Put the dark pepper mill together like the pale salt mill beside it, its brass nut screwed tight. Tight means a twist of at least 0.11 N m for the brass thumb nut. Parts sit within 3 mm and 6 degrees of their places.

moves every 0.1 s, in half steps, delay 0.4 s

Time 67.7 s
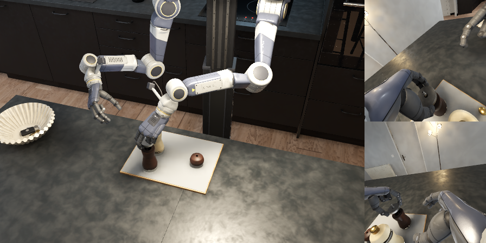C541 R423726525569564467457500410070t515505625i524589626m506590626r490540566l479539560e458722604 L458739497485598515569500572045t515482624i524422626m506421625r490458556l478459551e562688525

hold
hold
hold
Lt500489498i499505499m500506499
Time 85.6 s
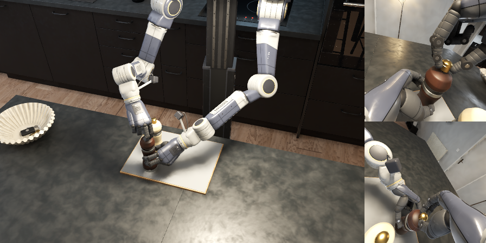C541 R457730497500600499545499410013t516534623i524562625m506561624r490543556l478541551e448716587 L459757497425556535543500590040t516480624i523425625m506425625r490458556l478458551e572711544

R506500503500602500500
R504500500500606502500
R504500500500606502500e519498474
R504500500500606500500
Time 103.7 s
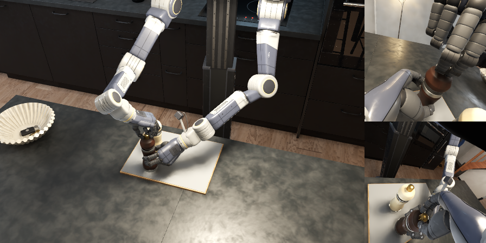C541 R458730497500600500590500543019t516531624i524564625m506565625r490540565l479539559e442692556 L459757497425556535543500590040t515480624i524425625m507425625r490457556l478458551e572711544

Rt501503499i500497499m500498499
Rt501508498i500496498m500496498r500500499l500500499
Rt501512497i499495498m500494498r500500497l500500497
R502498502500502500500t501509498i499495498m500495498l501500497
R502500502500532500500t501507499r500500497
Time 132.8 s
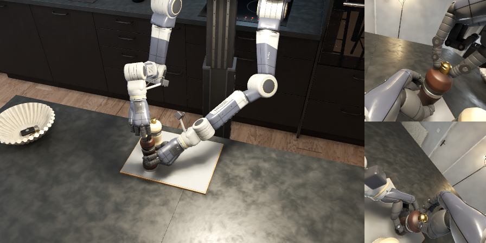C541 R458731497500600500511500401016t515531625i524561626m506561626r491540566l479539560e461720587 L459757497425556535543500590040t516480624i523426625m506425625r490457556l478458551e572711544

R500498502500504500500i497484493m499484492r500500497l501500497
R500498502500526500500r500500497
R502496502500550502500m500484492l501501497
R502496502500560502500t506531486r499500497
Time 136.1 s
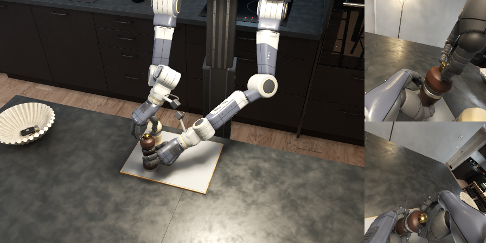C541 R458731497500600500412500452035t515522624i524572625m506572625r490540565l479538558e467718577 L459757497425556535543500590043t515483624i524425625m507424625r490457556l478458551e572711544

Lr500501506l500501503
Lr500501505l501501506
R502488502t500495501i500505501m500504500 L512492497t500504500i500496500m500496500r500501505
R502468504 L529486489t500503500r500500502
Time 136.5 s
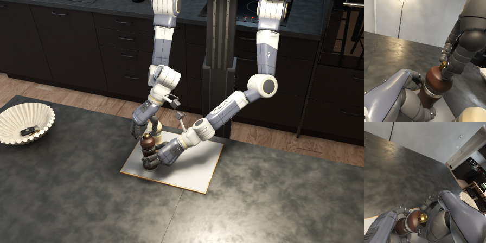C541 R458731497500600500412500452036t515522624i524572625m507573625r490540566l479538559e467718577 L459757497425556536543500590057t515489624i524418625m507416625r490458558l478459552e572711544

R495454516494500497500i500504500 L548478480r500500502
R481448532487502493500 L565468472
R471452549479502490500 L569456470
R464462561475502488500 L565446476
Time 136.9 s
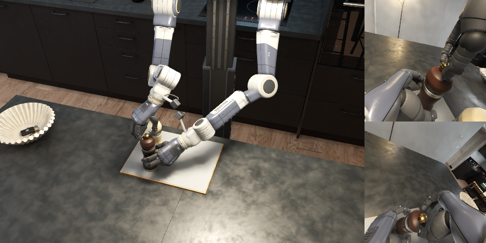C541 R458730497500600500412500452037t515521624i524573625m507573625r490540566l479539559e467718577 L460756496425556536543500590064t515493624i524414625m507414625r490460564l479461558e573711544

R462470563475504486500 L552446481
R462474561475504488500 L538456485e527492491
R467480553477502490500 L523472490
R474484540483502490500 L511488495
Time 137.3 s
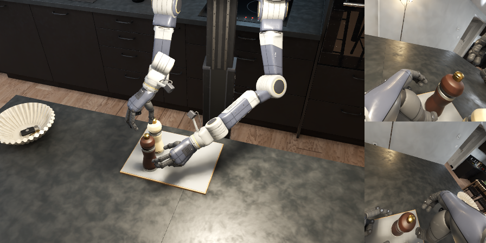C541 R454719503505599490412500453045t515517625i524577625m507577625r490540566l479539559e467719580 L472750490425556535543500590069t515495624i524411625m507411625r490460566l479461559e582713545

R484488525489502493500
R495496512
hold
R502498502
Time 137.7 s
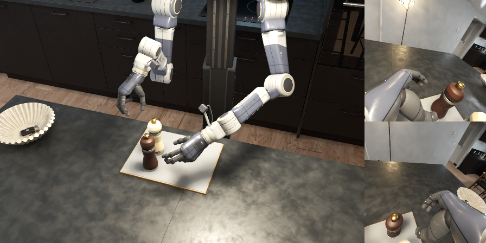C541 R446713515514595471411500455045t515517625i524577625m507577625r490540566l479539559e470723594 L481741486425556535543500590069t515495624i524411625m507411625r490460566l479461559e589712545

hold
hold
hold
hold
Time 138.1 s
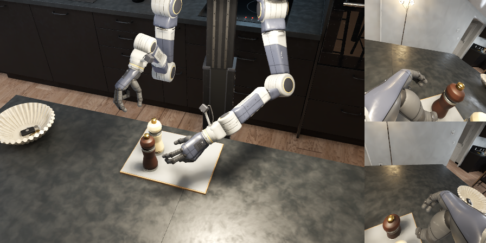C541 R444712518517593466410500456045t515517625i524577625m507577625r490540566l479539559e471724597 L481740486425556536543500590069t515495624i524411625m507411625r490460566l479461559e589712544

hold
hold
hold
hold
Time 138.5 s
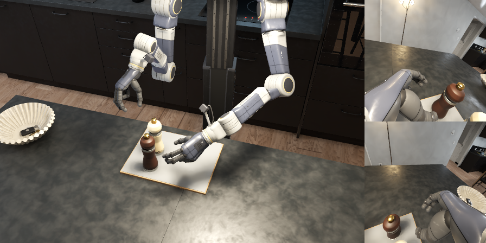C541 R444712518517593466410500456045t515517625i524577625m507577625r490540566l479539559e471724597 L482740486425556536543500590069t515495624i524411625m507411625r490460566l479461559e589712544

hold
hold
hold
hold
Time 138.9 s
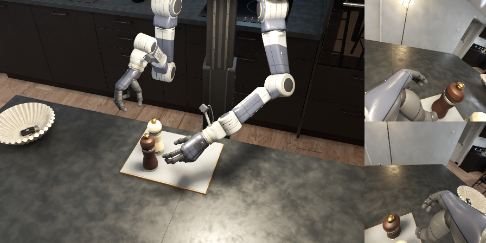C541 R444712518517593466410500456045t515517625i524577625m507577625r490540566l479539559e471724597 L481740486425556536543500590069t515495624i524411625m507411625r490460566l479461559e589712545

done
